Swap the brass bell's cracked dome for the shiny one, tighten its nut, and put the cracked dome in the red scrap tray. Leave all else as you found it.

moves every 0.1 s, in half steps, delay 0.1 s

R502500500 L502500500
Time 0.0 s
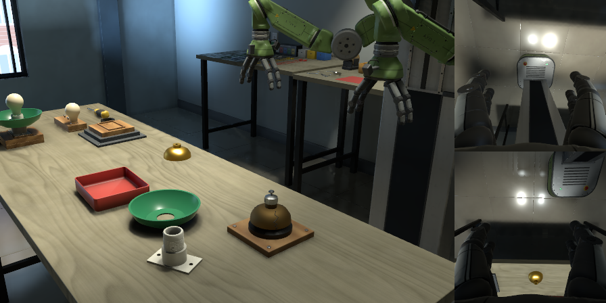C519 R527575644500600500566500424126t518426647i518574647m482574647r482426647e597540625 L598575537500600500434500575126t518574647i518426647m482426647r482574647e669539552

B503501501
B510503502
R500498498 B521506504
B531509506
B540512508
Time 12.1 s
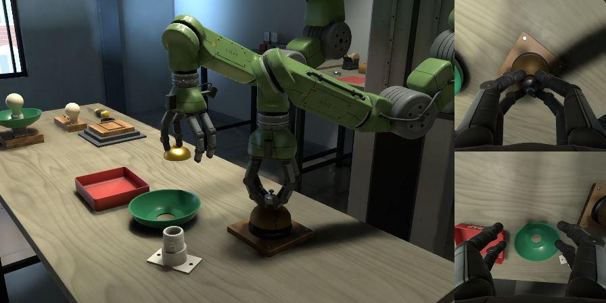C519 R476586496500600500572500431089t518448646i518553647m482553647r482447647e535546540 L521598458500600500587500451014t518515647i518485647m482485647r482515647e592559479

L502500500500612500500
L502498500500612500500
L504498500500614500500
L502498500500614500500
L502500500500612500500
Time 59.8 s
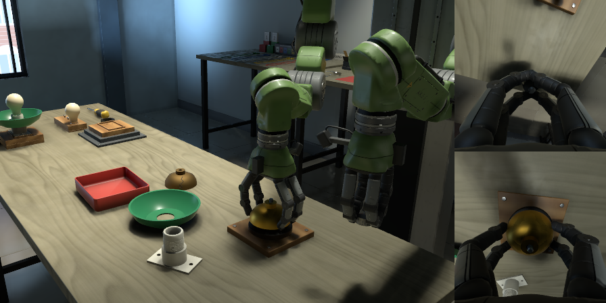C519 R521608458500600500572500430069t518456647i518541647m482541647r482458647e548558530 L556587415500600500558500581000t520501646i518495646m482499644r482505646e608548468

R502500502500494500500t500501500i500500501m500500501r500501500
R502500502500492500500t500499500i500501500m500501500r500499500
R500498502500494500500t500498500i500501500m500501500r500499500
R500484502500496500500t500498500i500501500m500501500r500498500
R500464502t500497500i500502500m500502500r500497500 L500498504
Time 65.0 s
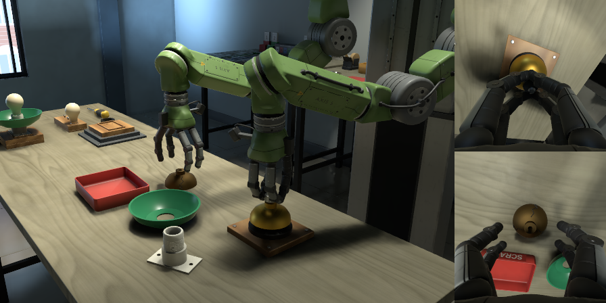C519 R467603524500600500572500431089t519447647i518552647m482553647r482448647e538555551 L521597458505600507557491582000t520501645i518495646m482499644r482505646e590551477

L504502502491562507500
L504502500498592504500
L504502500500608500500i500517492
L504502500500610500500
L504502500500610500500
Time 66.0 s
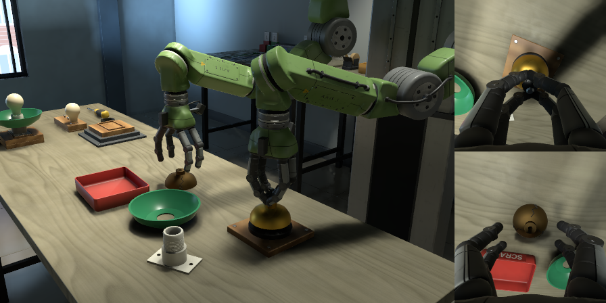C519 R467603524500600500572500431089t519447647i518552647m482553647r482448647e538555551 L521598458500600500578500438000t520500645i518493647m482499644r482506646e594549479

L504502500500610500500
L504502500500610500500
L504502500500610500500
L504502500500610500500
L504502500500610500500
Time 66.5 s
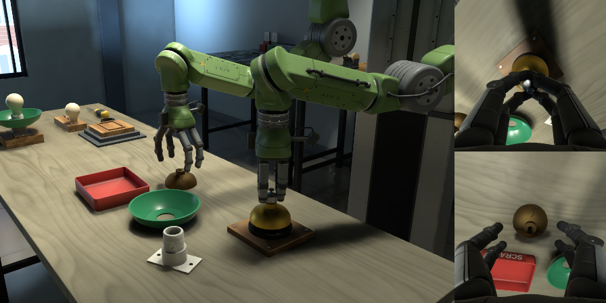C519 R467603524500600500572500431089t519447647i518552647m482553647r482448647e538555551 L521598458500600500479500402000t520499644i518493647m482499644r482506646e595545480

L504502500500608500500
L504502498500608500500
L504502498500610500500
L504502498500610500500
L504502498500608500500
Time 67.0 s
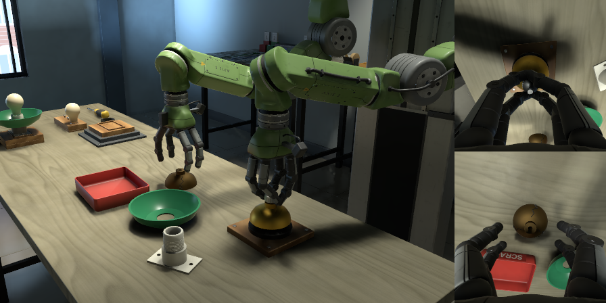C519 R467603524500600500572500431089t519447647i518552647m482553647r482448647e538555551 L521598459500600500406500466000t520499644i518493647m482499644r482506646e595541480

L504502498500608500500
L504502498500610500500
L504502498500610500500
L502502500500610500500
L502502500500610500500
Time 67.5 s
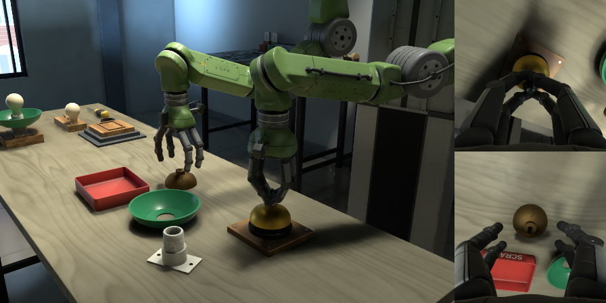C519 R467603524500600500572500431089t519447647i518552647m482553647r482448647e538555551 L522598458501600500420500561000t520499644i518493647m482499644r482507646e595537480

L504500498502610500500
L504502500502608500500
Re498502500 L502502500500602500500e500476500
L504500500500564500500
L504500500500524500500
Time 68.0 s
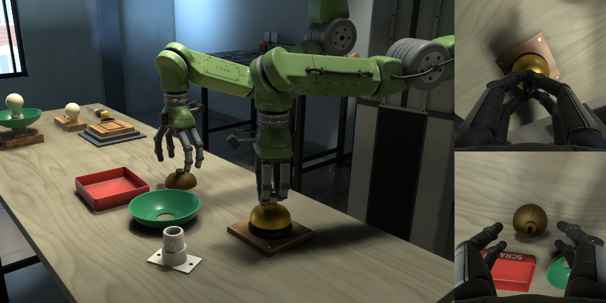C519 R467603524500600500572500431089t519447647i518552647m482553647r482448647e538555550 L522598458501600500497500600000t520499644i518492648m482499644r482507646e595533480

hold
Li500519490
Lr500483492
L502502500500496500500t499499498i500513493m500505497r500488494
L502502500500492500500t499508501i500502497m500494501r500499498
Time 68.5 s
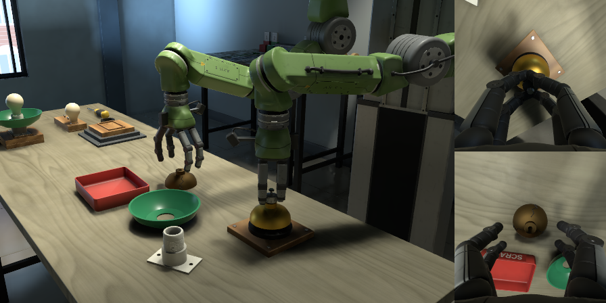C519 R467603524500600500572500431089t519447647i518552647m482553647r482448647e538555551 L522598458501600500507500600000t520499644i518492647m482499644r482507646e595532480

L504500500500488502500t499515503i500494499m500487503r500507500
L504500500500480502500t499515503i500491500m500486503r500509501
L502498500500448500500t499513503i500490501m500486503r500509502
L502498500500412500500t499507501i500494501m500494501r500504501
L502498500500396500500t500501500i500499500m500498500r500501500
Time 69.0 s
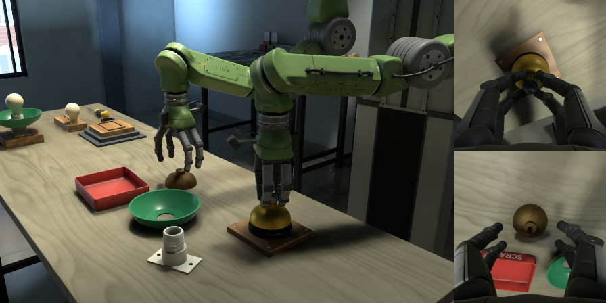C519 R467603524500600500572500431089t519447647i518552647m482553647r482448647e538555551 L522598458500600500468500595017t519517647i518484647m482484647r482515647e596534480

L504498500500394500500t500498499i500501500m500501500
L502498500500394502500
L502500500500392500500
L502500500498392500500t500499500
L502498500498392500500
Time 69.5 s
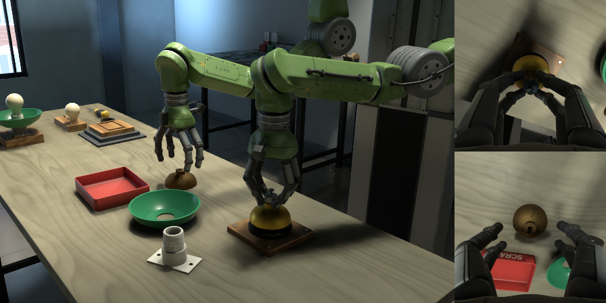C519 R467603524500600500572500431089t519447647i518552647m482553647r482448647e538555551 L522598458500600500403500525014t519515646i518485647m482485647r482515647e596539480

L502498500500394500500
L502498498500394500500
L502498500500394500500
L502498500500392500500
L502498500500392500500e498508500
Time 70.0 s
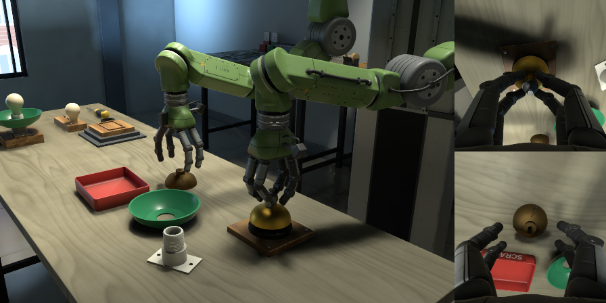C519 R467603524500600500572500431089t519447647i518552647m482553647r482448647e538555551 L521598458500600500426500433014t519515646i518485647m482485647r482515647e595544480

L504500500500392500500
L504500500500394500500
L504500500498394500500
L502498500498392500500
L502498500500392500500
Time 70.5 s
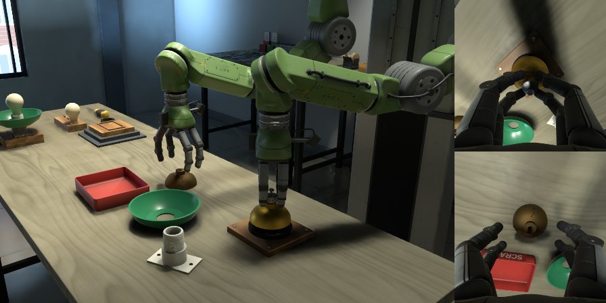C519 R467603524500600500572500431089t519447647i518552647m482553647r482448647e538555551 L522598458500600500505500400014t519515646i518485647m482485647r482515647e595546480

L502498500500394500500
L502500500500394500500
L502500500500394500500
L504498500500392500500
L504498498500392502500
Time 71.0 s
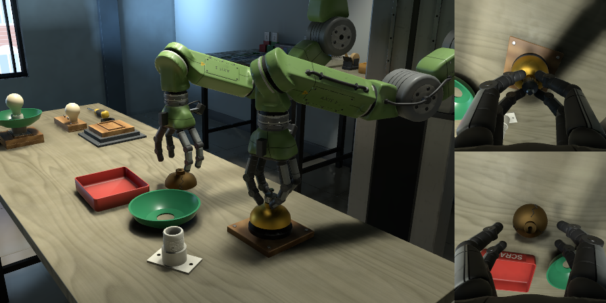C519 R467603524500600500572500431089t519447647i518552647m482553647r482448647e538555551 L521598458501600500586500449014t519515646i518485647m482485647r482515647e594550479

L502498500500394502500
L502498500500394500500
L502500500500392500500
L502500500500392500500
L504498500500400500500
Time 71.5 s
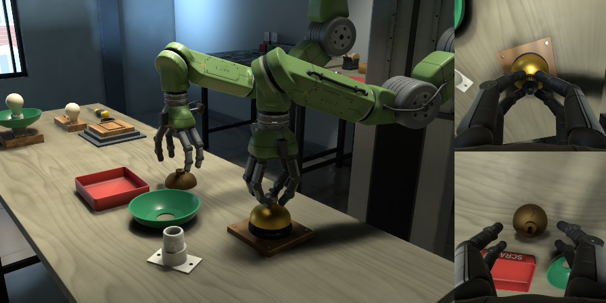C519 R467603524500600500572500431089t519447647i518552647m482553647r482448647e538555551 L522598458500600500589500545014t519515646i518485647m482485647r482515647e594554479

L502498500500438500500
L504498500500476500500
hold
hold
L502498500500506500500t500498500i500503500m500504500r500497500
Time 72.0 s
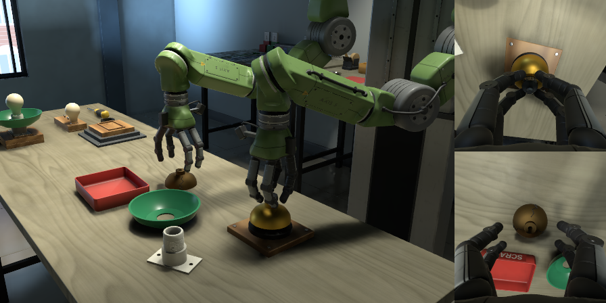C519 R467603524500600500572500431089t519447647i518552647m482553647r482448647e538555551 L522598459500600500566500575014t519515646i518485647m482485647r482515647e593555479

L502498500500510500500t500495500i500505500m500506500r500495500
L502498500500510500500
L502498500500510500500t500495500i500505500m500506500r500495500
L502498500500514500500t500495500i500505500m500506500r500495500
L502498500500522500500t500495500i500505500r500495500
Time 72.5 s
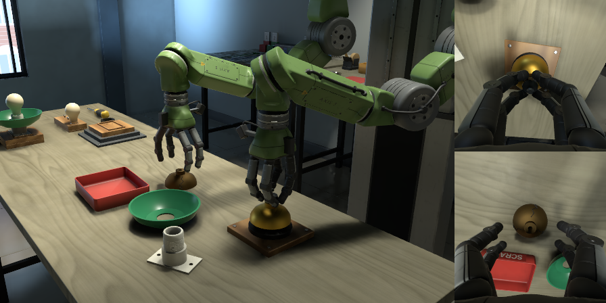C519 R467603524500600500572500431089t519447647i518552647m482553647r482448647e538555551 L521598458501600500573499568001t519508647i518491647m482492647r482509647e593555479

L502498500500554502500t500499500i500501500m500503499r500499500
L502498500500586502500t500496497i500508496m500509495r500492496
L504498500500602500500t500491495i500515492m500516491r500484492
L502498500500606500500t500488493i500520489m500520489r500480489
L502498500500606500500
